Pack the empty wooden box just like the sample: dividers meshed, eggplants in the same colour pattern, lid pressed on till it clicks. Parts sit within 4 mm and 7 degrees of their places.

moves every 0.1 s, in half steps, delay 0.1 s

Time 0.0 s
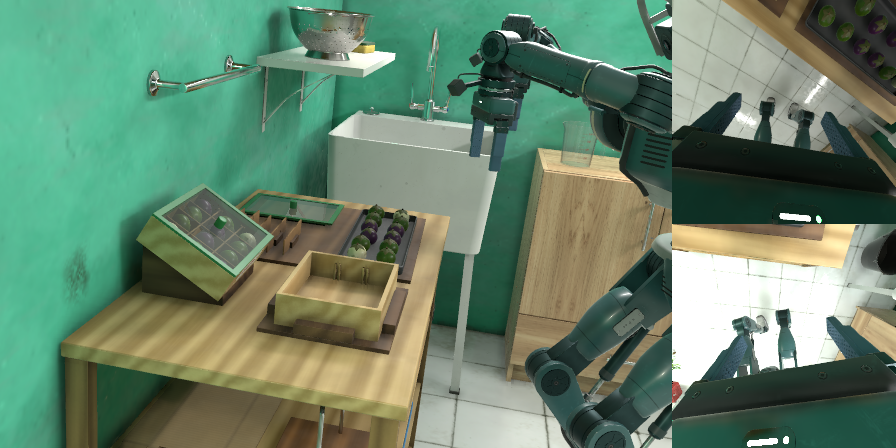C516 R601558691499600500485500599110e628515760 L577565610499600500485500599110e632523560

hold
B503501503
B510505509
B520510519
B530515529
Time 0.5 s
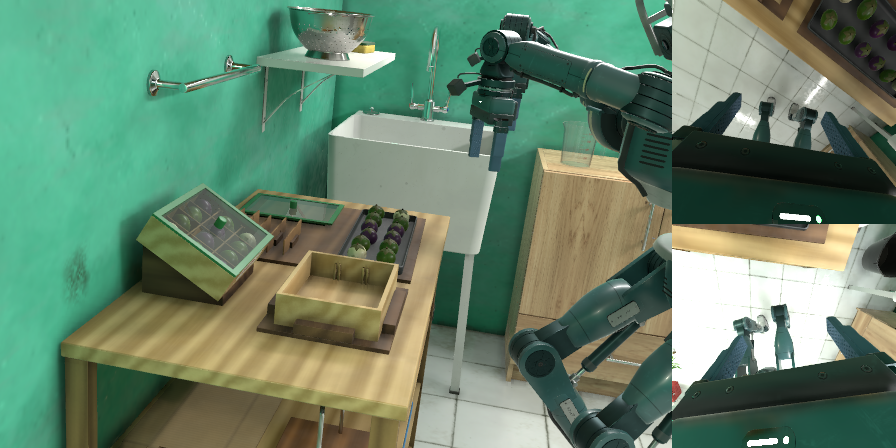C516 R600558690499600499484500599110e626515758 L577565608499600500484500599110e631523558

B539519538
B546523545
B552527551
B557530555
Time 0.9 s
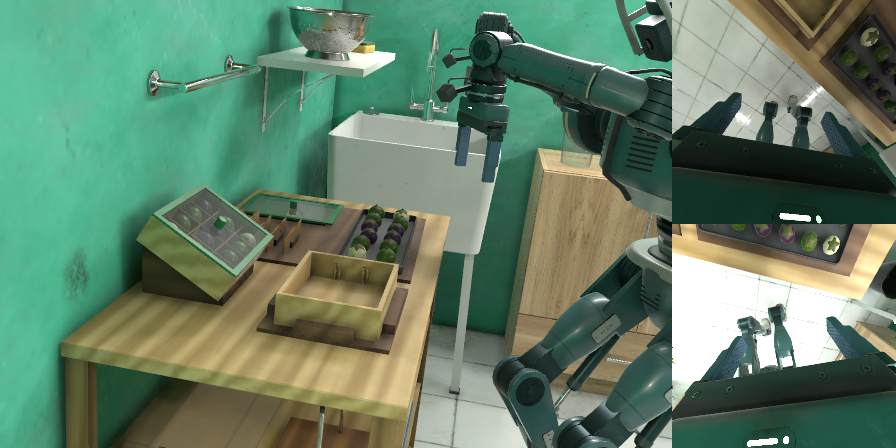C516 R580558665499600499472500596110e601515740 L567565581499600500472500596110e628523541

B560531558
B561532560
B560532560
B558531557
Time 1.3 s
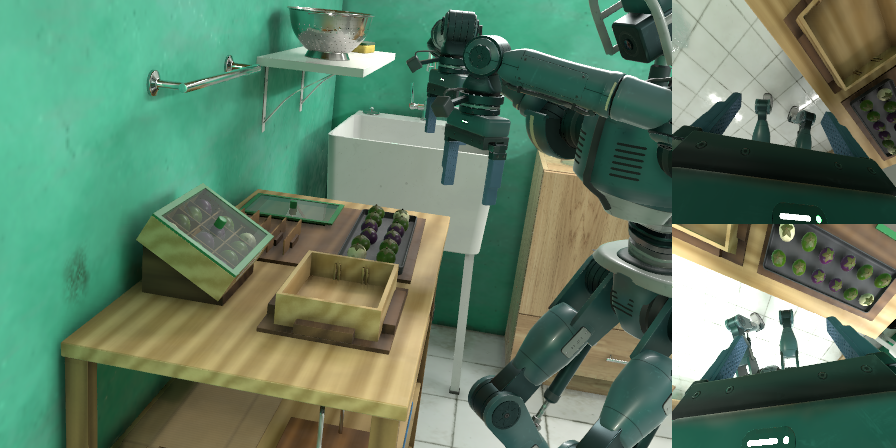C516 R557558626499600499456500590110e566515705 L559565541499600500456500590110e626523514

B554528553
B549525549
B543522543
B535518535
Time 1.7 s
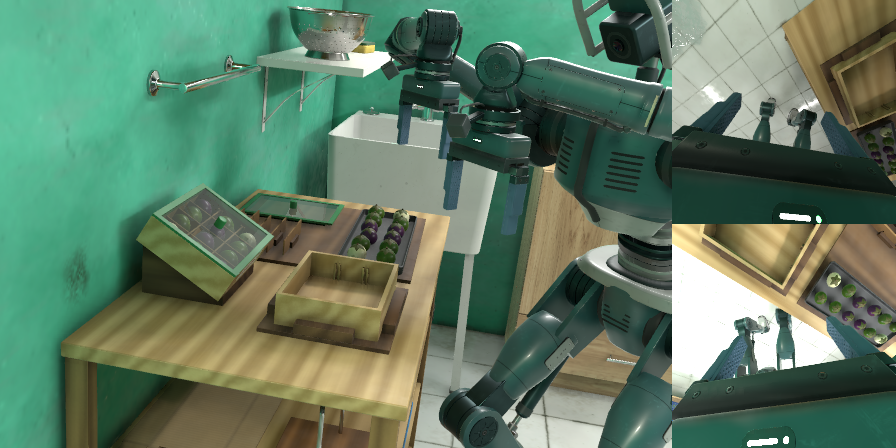C516 R544558589500600500443500582110e540515667 L558565506499600500442500582110e629523488

B526512525
B516507515
hold
hold
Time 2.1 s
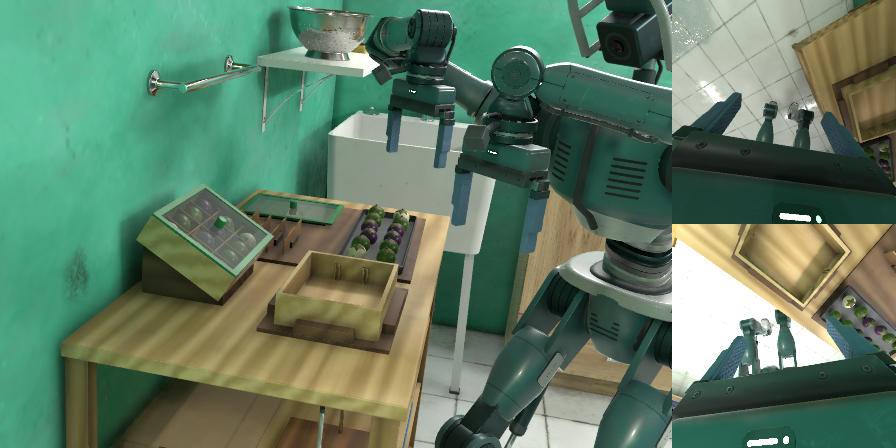C516 R539558573500600500438500578110e528515646 L559565490500600500437500578110e632523475

hold
hold
hold
hold
